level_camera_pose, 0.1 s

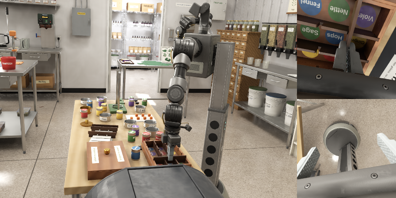R 274 243 2344, 0 100 0, 79 0 62, 110. L 131 572 1116, 0 100 0, 22 0 -98, 4. Base. Camera 625, 2 26 96, 100 -6 0
R569561836500600500579500562110 L533643529500600500522500402004 B500500500

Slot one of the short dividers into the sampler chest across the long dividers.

L533645529500600499522499402000
